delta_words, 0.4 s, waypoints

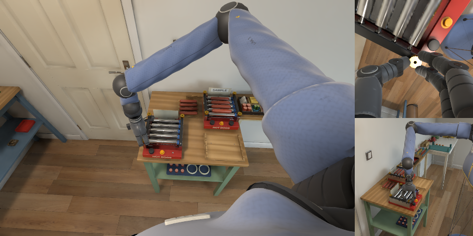R -188 751 459, 1 100 0, 37 0 -93, 11, tips 0 -18 176, 15 16 178, -15 13 177. Base. Head -19 51. Camera 869, 0 78 63, 100 0 0

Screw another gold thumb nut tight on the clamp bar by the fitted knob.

R right 1 up 2 away 1 cw 26 close 11t500526487i500479491m500483493
